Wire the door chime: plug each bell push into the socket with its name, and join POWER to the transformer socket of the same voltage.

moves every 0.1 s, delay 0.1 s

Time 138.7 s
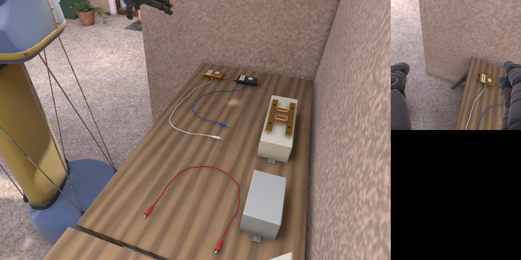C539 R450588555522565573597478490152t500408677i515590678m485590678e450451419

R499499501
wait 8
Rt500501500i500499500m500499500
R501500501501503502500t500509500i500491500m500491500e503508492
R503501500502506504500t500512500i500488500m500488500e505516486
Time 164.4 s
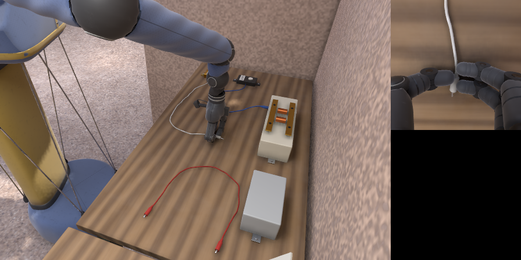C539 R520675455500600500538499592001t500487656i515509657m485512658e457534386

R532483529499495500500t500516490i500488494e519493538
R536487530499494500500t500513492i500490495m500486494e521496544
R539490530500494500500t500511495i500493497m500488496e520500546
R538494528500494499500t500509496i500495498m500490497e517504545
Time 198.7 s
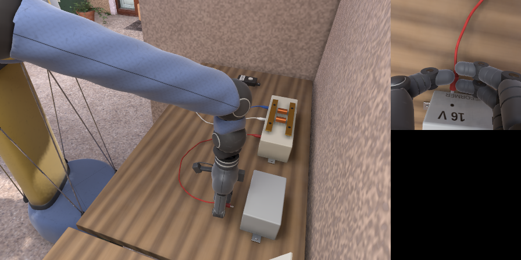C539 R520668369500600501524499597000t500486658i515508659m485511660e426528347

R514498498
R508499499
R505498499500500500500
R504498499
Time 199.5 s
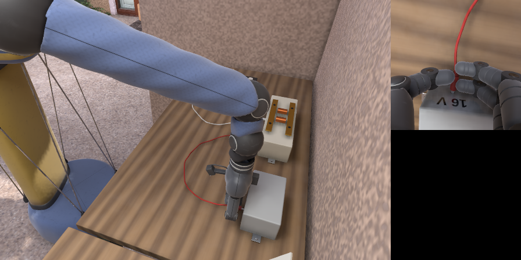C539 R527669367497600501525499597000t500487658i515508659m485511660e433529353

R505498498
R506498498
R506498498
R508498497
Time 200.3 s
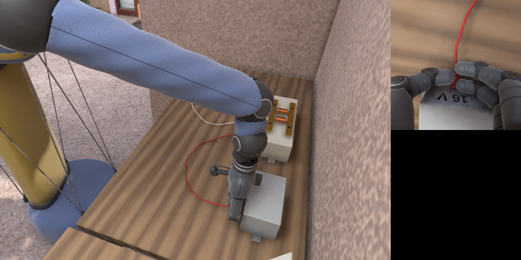C539 R529669366497600501525500597000t500487658i515508659m485511660e435530355

R503498499t500515494i500490497m500486496
R501498500t500486517i500521518m500518518
R500499500t500441524i500566523m500563522
Rt500426517i500573516m500573516
R498500501t500435502i500559502m500559502
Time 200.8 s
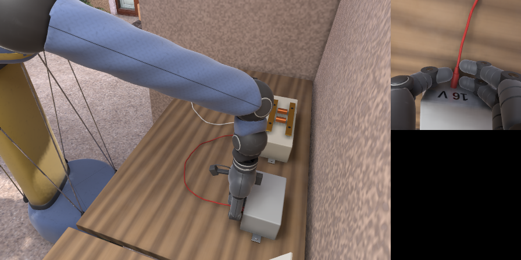C539 R529668366498600501525499597032t500473674i515527677m485528677e435530355

R496496502i500532494m500532494
Rm500513496
R497495502
R496489503499500498500
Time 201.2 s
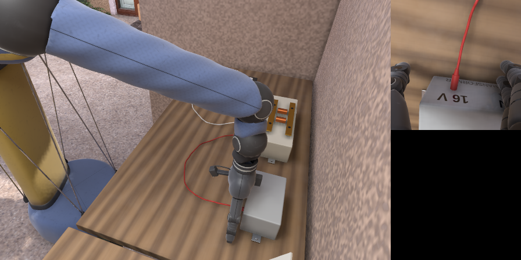C539 R529669366497600501525499597152t500409677i515588679m485589679e434529354

R493482504497500495500
R488474505496500491500
R483469507495500487500e463483468
R480468508494500485500e459483468
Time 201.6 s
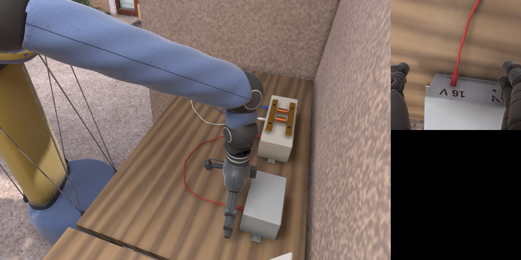C539 R526663367505600497525501597152t500408676i515590678m485590678e427525347

R478471509493500484500
R478475510493500484500
R478477510493500484500
R477478510493500484500
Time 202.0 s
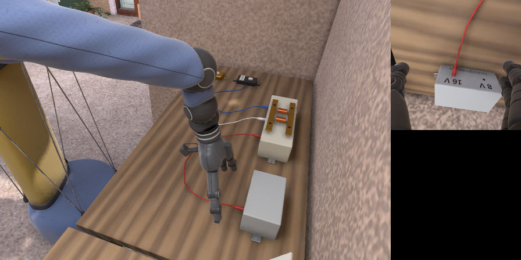C539 R518650370528595487526505597152t500408676i515590678m485590678e408519333

R476478510493500484500
R474479511493500484500
R475481511494500486500
R479486509496500489500e476502489
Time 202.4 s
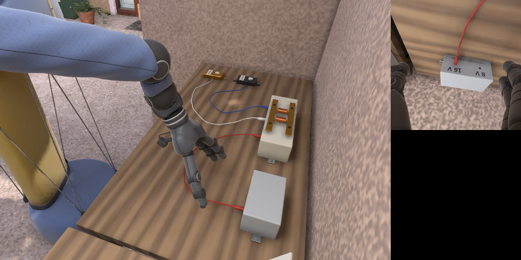C539 R507640374552582477528509596152t500408676i515590678m485590678e389520324

R484490506497499493500e481502492
R491494504498499497500
R497497502499500499500
hold
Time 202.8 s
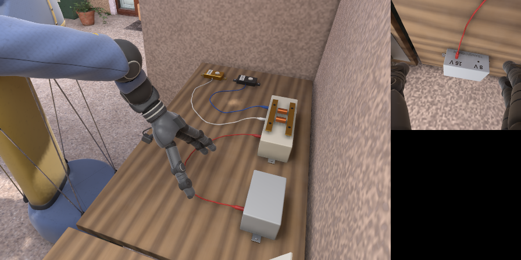C539 R502636376559576474528511595152t500408676i515590678m485590678e385521322

hold
hold
hold
hold
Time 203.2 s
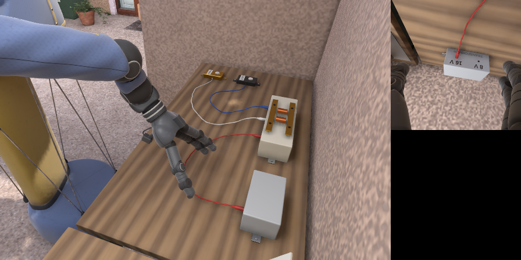C539 R502637376559576474528511595152t500408676i515590678m485590678e385521322

hold
hold
hold
hold
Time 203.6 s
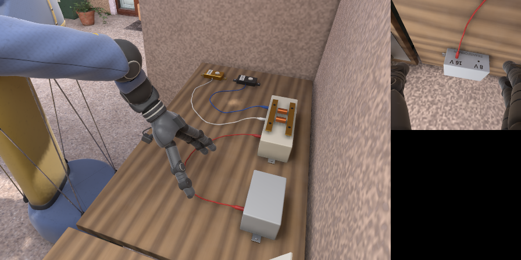C539 R502637376559576474528511595152t500408676i515590678m485590678e385521322

hold
hold
hold
hold
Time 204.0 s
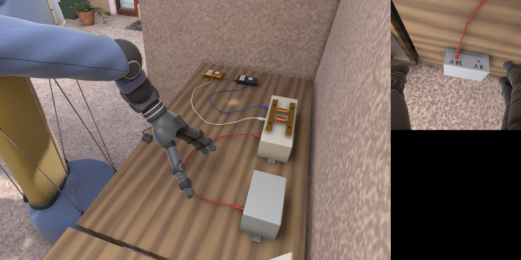C539 R502637376559576474528511595152t500408676i515590678m485590678e385521322

done
